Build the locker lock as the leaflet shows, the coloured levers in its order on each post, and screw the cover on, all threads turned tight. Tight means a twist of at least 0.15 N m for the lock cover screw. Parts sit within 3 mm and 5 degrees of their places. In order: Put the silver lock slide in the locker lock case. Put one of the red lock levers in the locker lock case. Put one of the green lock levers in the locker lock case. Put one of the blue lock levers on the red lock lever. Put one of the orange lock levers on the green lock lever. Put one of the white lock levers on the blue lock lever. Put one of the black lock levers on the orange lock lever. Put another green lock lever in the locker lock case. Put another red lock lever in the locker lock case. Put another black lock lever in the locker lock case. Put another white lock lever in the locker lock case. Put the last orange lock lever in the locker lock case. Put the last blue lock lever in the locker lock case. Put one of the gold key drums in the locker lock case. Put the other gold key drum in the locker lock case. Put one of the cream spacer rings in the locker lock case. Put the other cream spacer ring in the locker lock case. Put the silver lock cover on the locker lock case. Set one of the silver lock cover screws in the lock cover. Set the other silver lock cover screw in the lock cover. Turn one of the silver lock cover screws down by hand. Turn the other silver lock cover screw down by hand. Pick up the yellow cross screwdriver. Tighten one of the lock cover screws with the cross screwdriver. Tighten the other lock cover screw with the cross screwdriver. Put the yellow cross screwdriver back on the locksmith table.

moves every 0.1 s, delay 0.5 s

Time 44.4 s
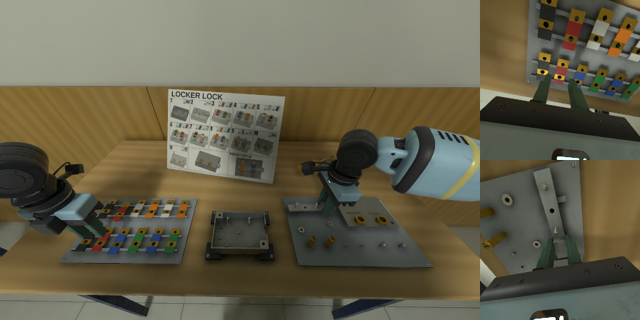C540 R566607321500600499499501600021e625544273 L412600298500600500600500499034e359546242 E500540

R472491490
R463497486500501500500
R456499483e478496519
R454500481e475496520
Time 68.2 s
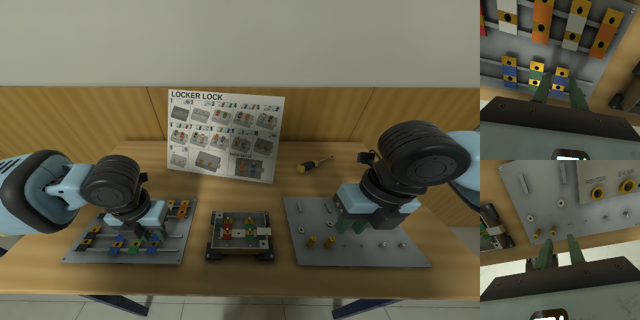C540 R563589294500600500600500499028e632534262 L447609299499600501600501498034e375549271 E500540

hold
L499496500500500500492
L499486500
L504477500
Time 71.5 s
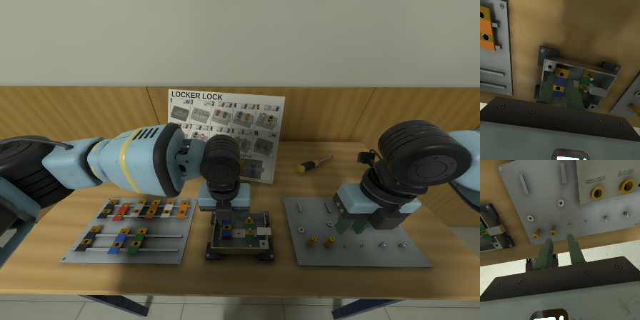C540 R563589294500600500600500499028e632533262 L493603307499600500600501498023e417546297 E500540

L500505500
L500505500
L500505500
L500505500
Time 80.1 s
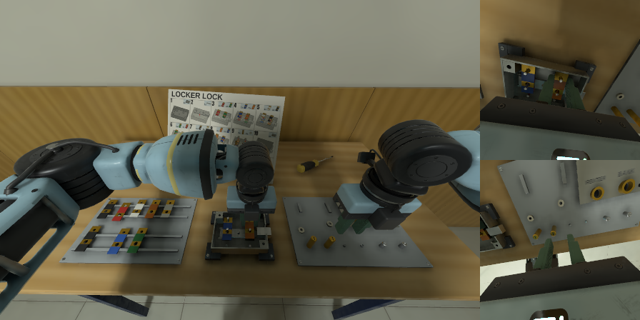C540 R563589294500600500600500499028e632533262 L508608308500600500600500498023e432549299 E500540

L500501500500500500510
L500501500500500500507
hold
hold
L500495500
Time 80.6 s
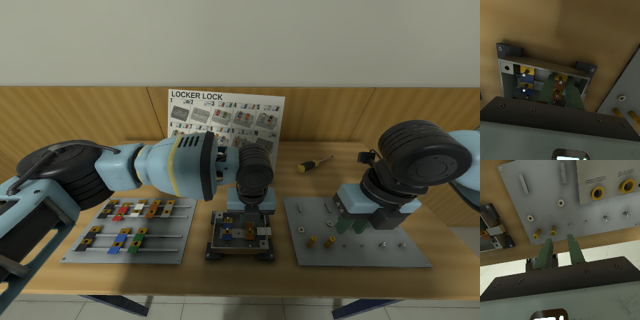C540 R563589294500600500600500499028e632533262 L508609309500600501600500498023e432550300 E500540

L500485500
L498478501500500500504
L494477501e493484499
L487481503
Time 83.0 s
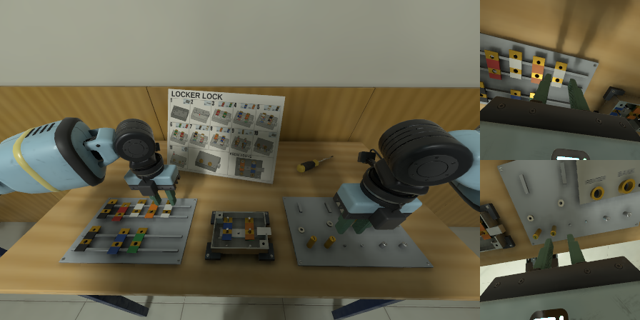C540 R563589294500600500600500499028e632533262 L447603322499600500600501498034e383546279 E500540

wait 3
L500504501
L500508501
L500510501
L500508500
L500504500501500500500
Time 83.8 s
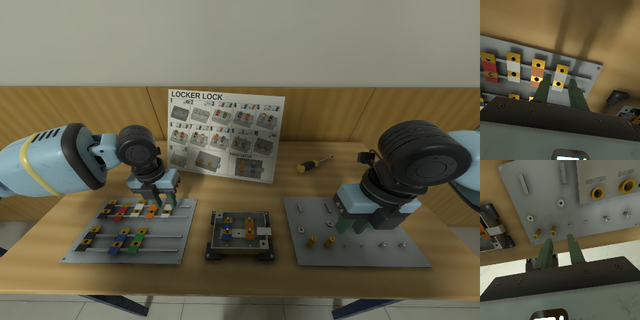C540 R563589294500600500600500499028e632533262 L447605322499600500600501498034e383547279 E500540

hold
hold
hold
L500501500500500500484
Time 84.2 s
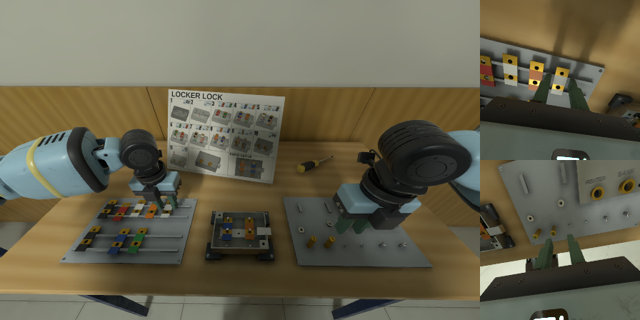C540 R563589294500600500600500499028e632533262 L447609322499600500600501498034e383549279 E500540

hold
hold
hold
L500496500
L500486500499501500492
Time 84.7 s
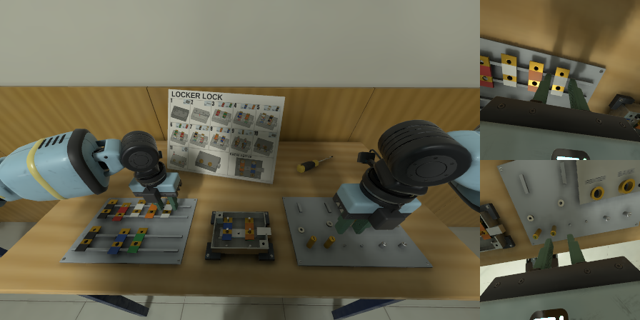C540 R563589294500600500600500499028e632534262 L447609322499600501600501498034e383549279 E500540

L504476499
L512473496
L523478493
L533489489e519492515
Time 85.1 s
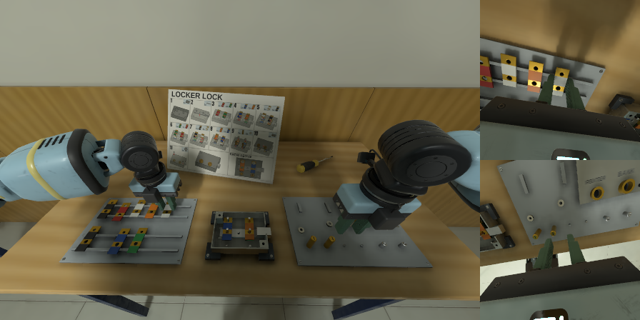C540 R562589294500600500600500499028e632533262 L447609322499600501600501498023e383549279 E500540

L541498487e526496519
L547501485e531499521
L549501484e535500521
L548501485e536499519
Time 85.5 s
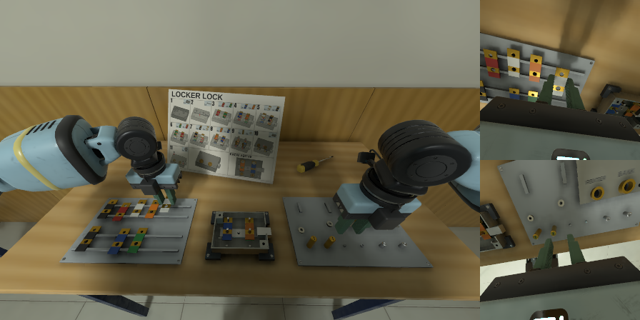C540 R563589294500600500600500499028e632533262 L452598320500600501600500498023e386545281 E500540

L546501486
L541501487
L533502489
L523504493
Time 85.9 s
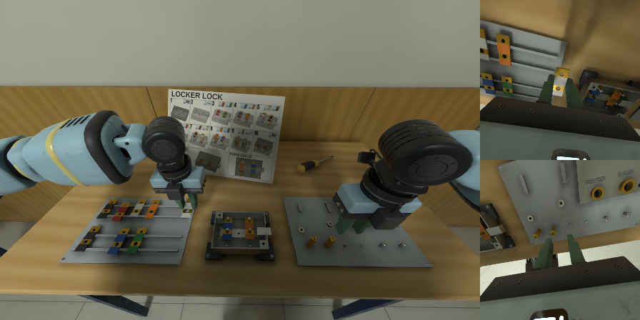C540 R563589294500600500600500499028e632533262 L469597315499600501600501498023e395543288 E500540

L513507496
L506510498
L502509499
L501505499
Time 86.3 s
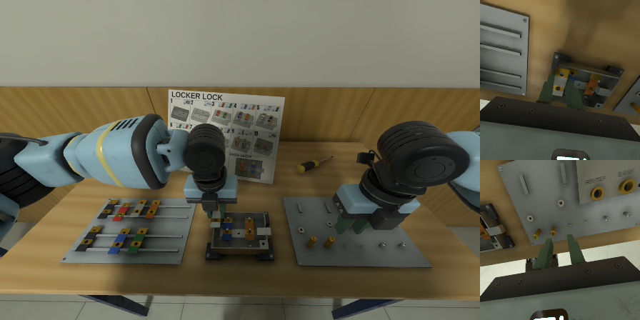C540 R562589295500600500600500499028e632534262 L490599308499600501600501498023e413544296 E500540

hold
hold
hold
hold
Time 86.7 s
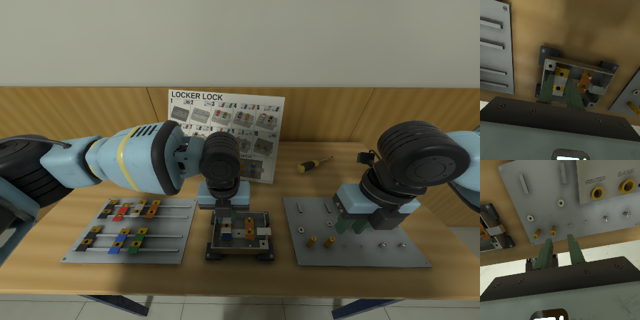C540 R563589295500600500600500499028e632534262 L493602307499600501600501498023e417546297 E500540

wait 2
L500501500
L500503500
L499504500
L499505500
L500505500
L500505500
L500506500
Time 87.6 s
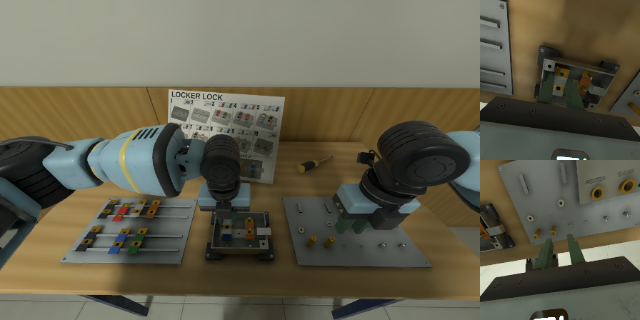C540 R563589295500600500600500499028e632534262 L494603307500600501600500498023e417546297 E500540

L500506500
L500505500
L500505500
L500504500
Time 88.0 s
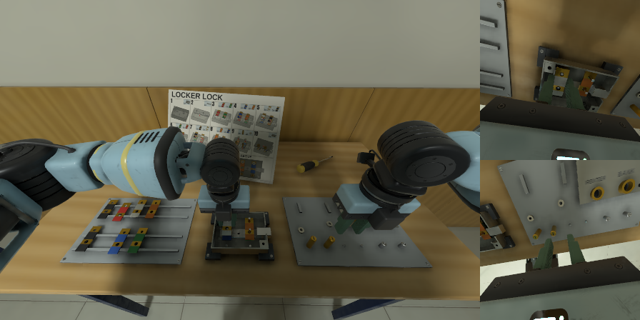C540 R563589295500600500600500499028e632534262 L493605307500600501600500497023e417548297 E500540

hold
hold
L500500500500500501504
hold
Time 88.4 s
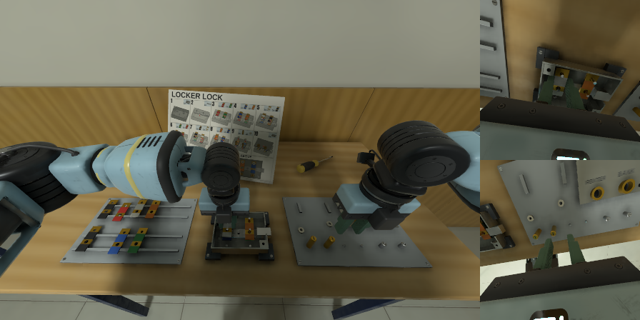C540 R563589295500600500600500499028e632534262 L493607307500600501600500497023e417549297 E500540

L500500500500500500500
hold
hold
hold
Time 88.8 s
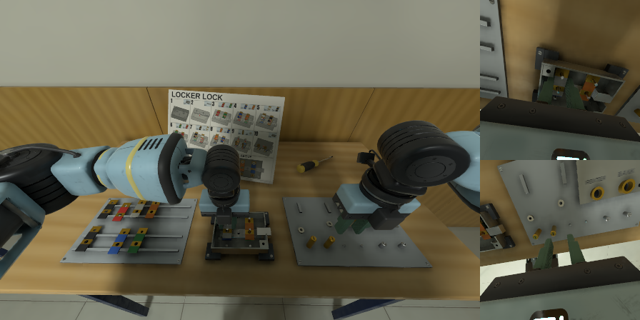C540 R563589295500600500600500499028e632534262 L493608307499600501600501497023e417549297 E500540

L500500500500500500510
L500500500500500500507
hold
hold
L500494500
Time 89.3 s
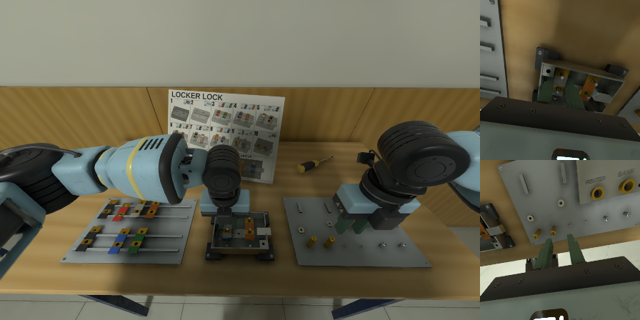C540 R563589295500600500600500499028e632534262 L493608307499600501600501497023e417549297 E500540

L500485500e501488501
L497479499500500500504
L492478499
L483482499
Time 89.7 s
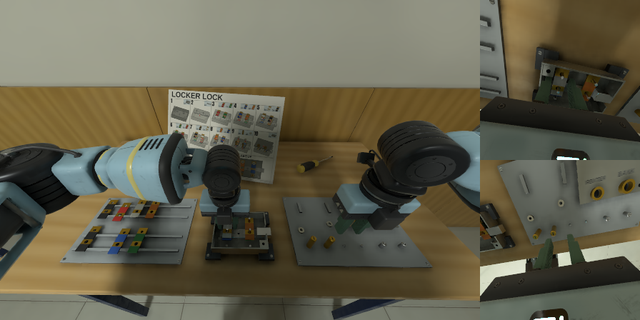C540 R563589295500600500600500499028e632534262 L493608307499600501600501497030e417550297 E500540

L473491499
L463498498
L454500497
L449501497e455500476
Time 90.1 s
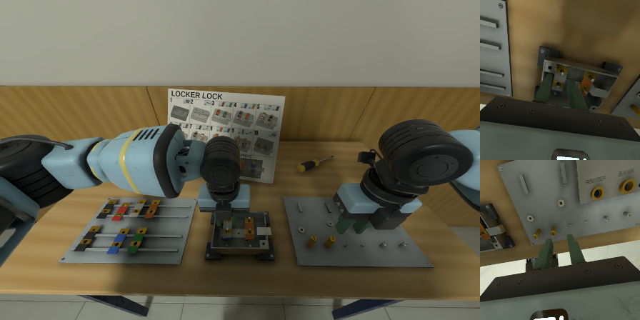C540 R562589294500600500600500499028e632533262 L493602307499600501600501497033e416545297 E500540

L447501497e453499471
L447501497e456499468
L448501497e459501466
L448501497e463501464
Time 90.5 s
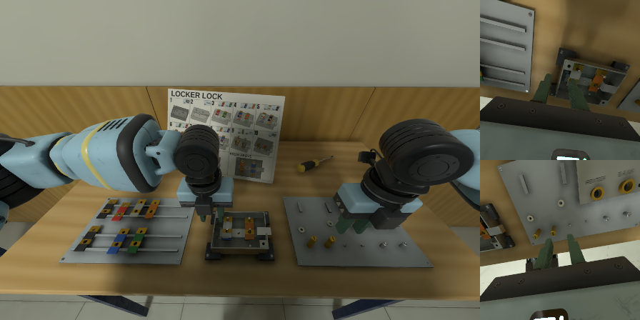C540 R562589294500600500600500499028e632533262 L482597306499600501600501498034e405543293 E500540

L448501497e466501462
L448500497500499501500e468502460
L448501497e471503459
L447500497e476501459
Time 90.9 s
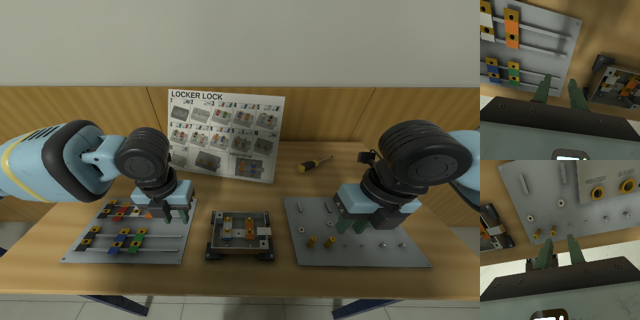C540 R563589294500600500600500499028e632534262 L459598305500600501600500497034e385544281 E500540

L448500497e479500459
L451501497
L458502498
L468504499
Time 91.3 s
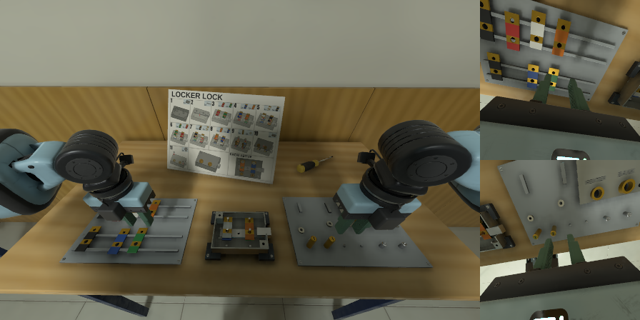C540 R563589294500600500600500499028e632533262 L436598304499600501600501498034e370544264 E500540

L478509499
L488513499
L494514500
L498511501
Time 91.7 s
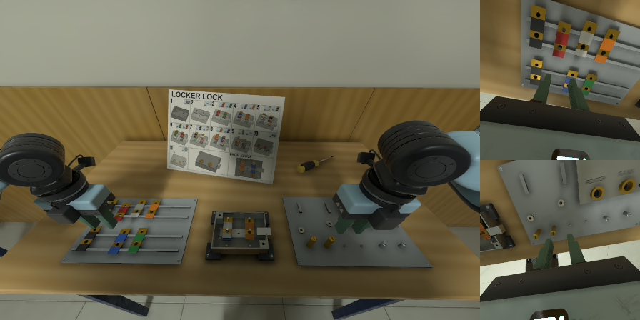C540 R563589295500600500600500499028e632534262 L414599303499600500600501498034e360545247 E500540

hold
hold
hold
hold
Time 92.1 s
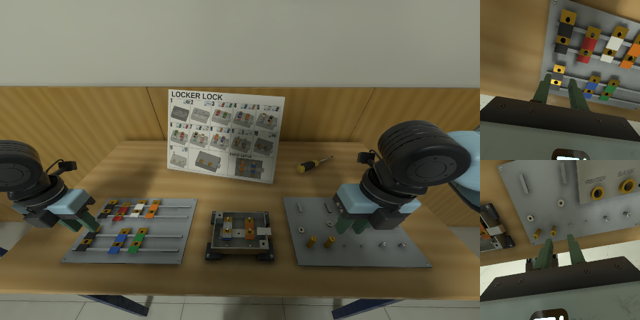C540 R563589295500600500600500499028e632534262 L403602302499600500600501498034e358546240 E500540

hold
hold
hold
L500505501
L499509502501500499500
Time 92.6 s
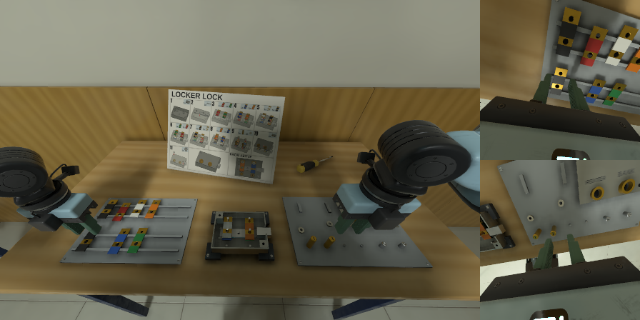C540 R563589295500600500600500499028e632534262 L403605302499600500600501498034e358547239 E500540

L499510502
L499508501
L500505500
hold
L500502499500501500484
hold
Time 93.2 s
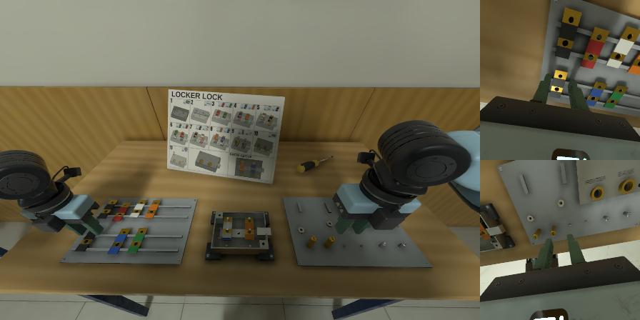C540 R563589294500600500600500499028e632534262 L402607303500600501600500498034e358547239 E500540

hold
L500502500
L500496500
L500486500499500501493
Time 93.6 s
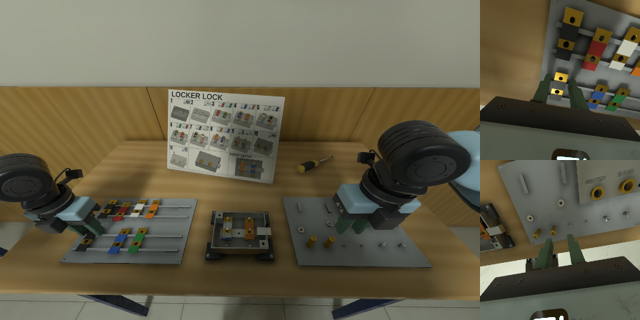C540 R562589295500600500600500499028e632534262 L402609303500600501600500498034e358548239 E500540

L504476500
L511472500
L522477501
L533488502e509494525
L543496503e511494530
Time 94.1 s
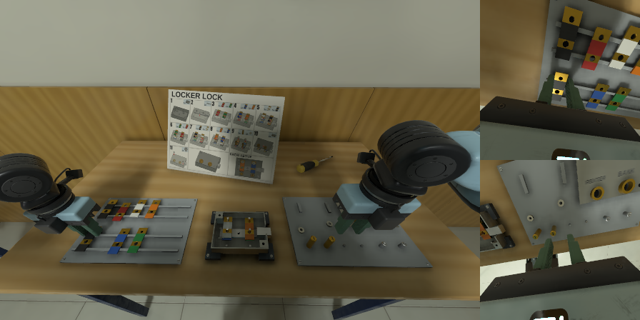C540 R563589294500600500600500499028e632534262 L402607303500600501600500497023e358547239 E500540

L549500504
L552501503
L553501503
L553501503e528497541
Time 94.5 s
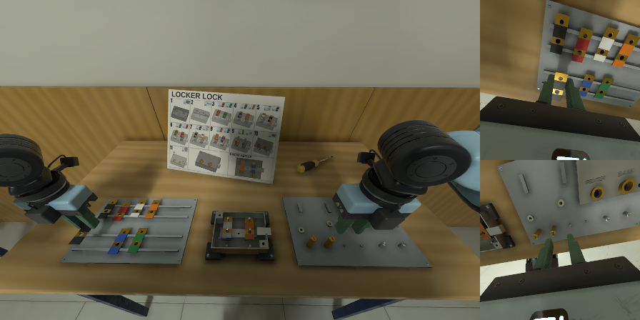C540 R563589295500600500600500499028e632534262 L407598303499600501600501498023e359546243 E500540

L552501503e532496540
L551500503e533499537
L552500503e537499536
L552501503e540499534
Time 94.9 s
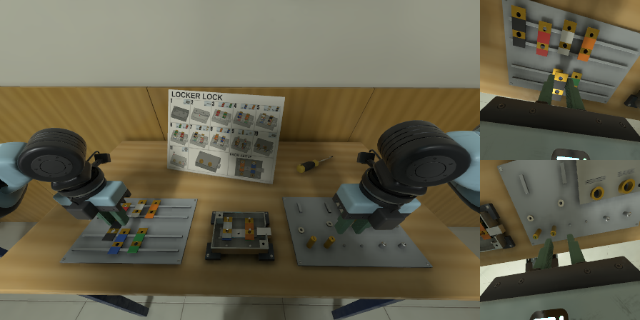C540 R563589295500600500600500499028e632534262 L428597304498600501600502497023e366544258 E500540

L552501504e543498531
L552501503
L552501503
L552501503
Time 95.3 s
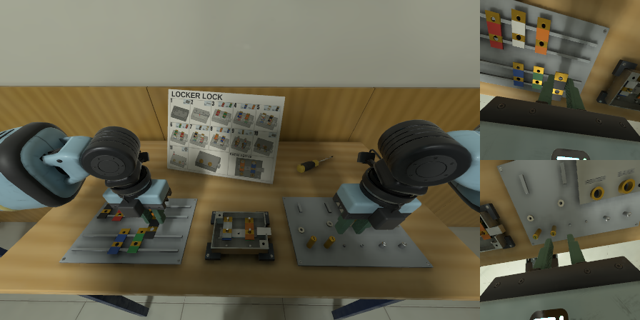C540 R562589294500600500600500499028e632533262 L451597306498600501600502498023e380543276 E500540

L552500503
L549500503
L544500502500500499500e540497509
L534502502
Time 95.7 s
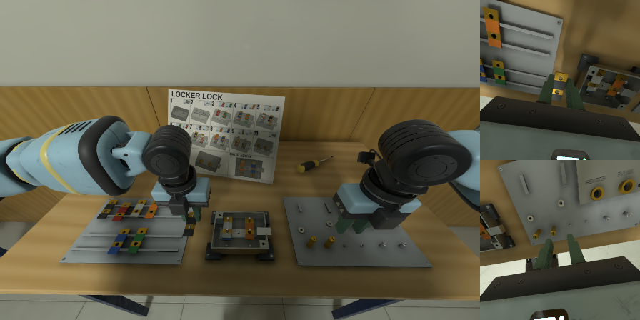C540 R562589294500600500600500499028e632533262 L474598307498600501600502498023e399543290 E500540

L523504502
L514507501
L507510500
L503509500
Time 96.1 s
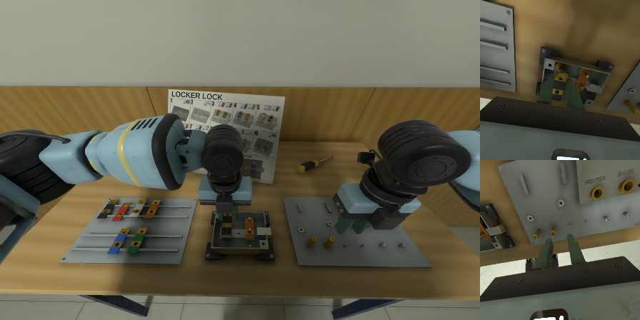C540 R562589294500600500600500499028e632533262 L499598308498600501600502498023e425543299 E500540

hold
hold
L500500500
hold
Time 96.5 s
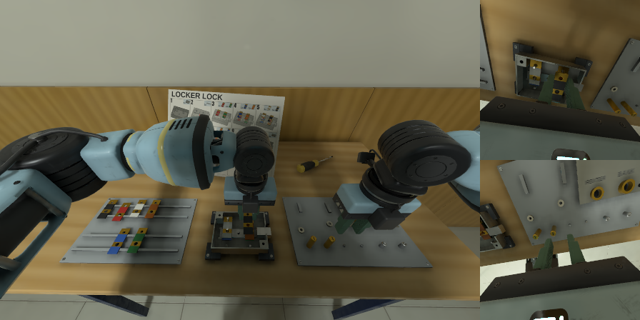C540 R563589294500600500600500499028e632533262 L508600308499600501600501497023e432545300 E500540

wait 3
L500501500
L500503500
L499505500
L499506500
L500506500
L500505500
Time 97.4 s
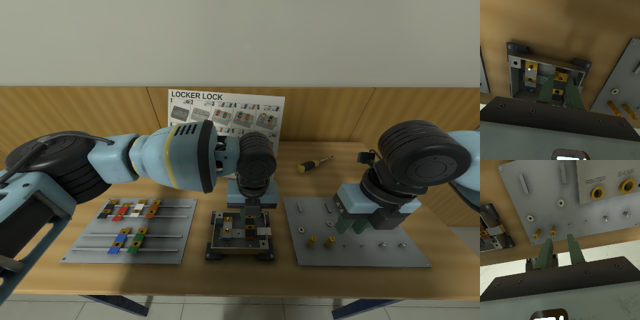C540 R563589294500600500600500499028e632534262 L509602309499600501600501497023e432545300 E500540

L500505500
L500506500
L500506500
L500505500
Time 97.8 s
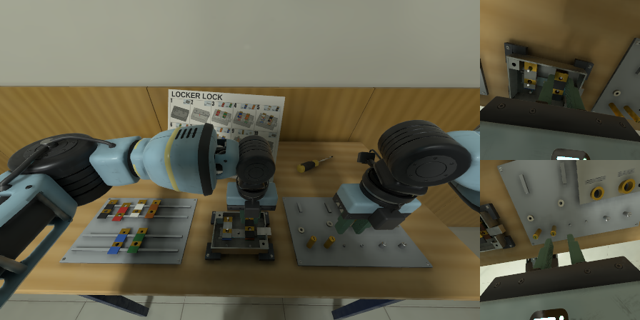C540 R563589294500600500600500499028e632534262 L508604309499600501600501497023e432546300 E500540

L500503500
L500502500
hold
hold
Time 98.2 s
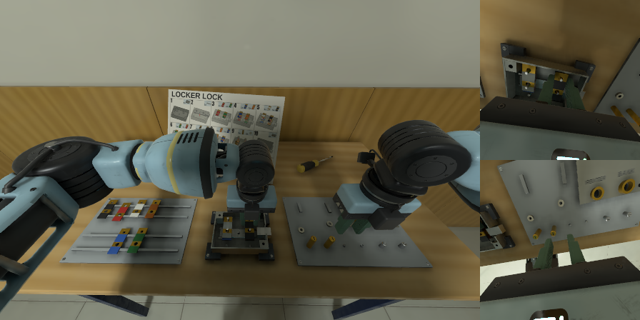C540 R563589294500600500600500499028e632534262 L508607309499600501600501497023e432548300 E500540

L500501500500500500510
L500501500500500500507
hold
L500494500
L500485500500500500504
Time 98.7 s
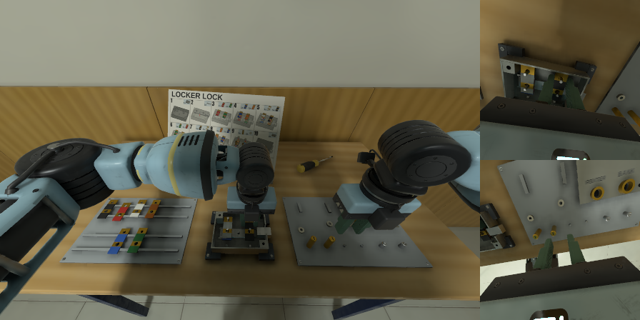C540 R563589294500600500600500499028e632534262 L508608309499600501600501497023e432549300 E500540

L497479500
L492478499
L484483498
L476491497e478493497
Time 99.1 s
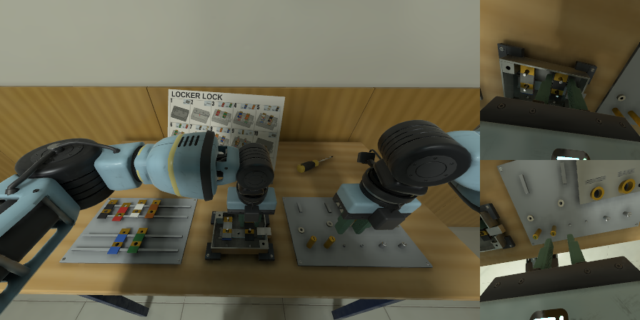C540 R563589294500600500600500499028e632534262 L508607309499600501600501497030e432548300 E500540

L466497496e467495494
L457500495e457498490
L452501494e453499486
L450501493
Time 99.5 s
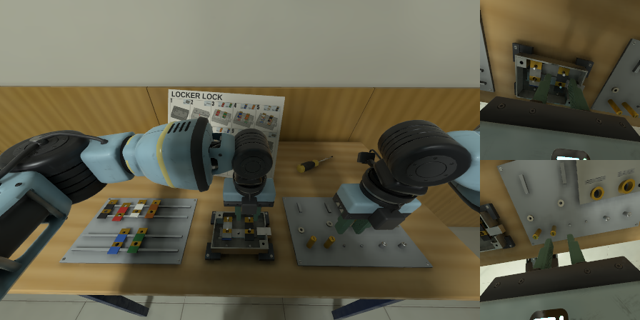C540 R562589294500600500600500499028e632534262 L505599308499600501600501497034e428544299 E500540

L450500494
L451501494
L451501494500499501500
L451501494
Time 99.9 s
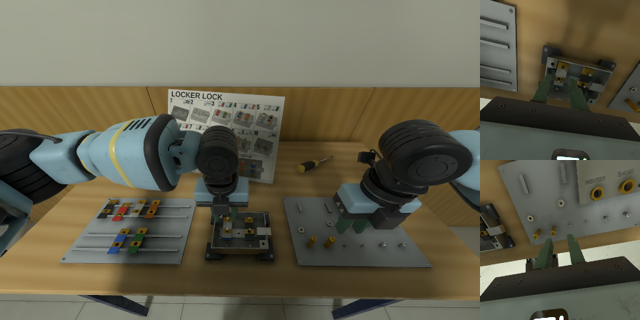C540 R563589294500600500600500499028e632533262 L490598307500600501600501498034e416543297 E500540

L450500494e459498466
L450500493e461499463
L455501494e468500465
L462503495
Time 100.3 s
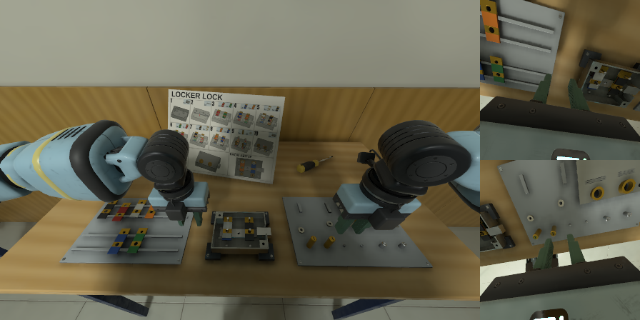C540 R563589294500600500600500499028e632534262 L468598304500600501600500498034e395544288 E500540

L473505497
L482511498
L490513499
L496513499
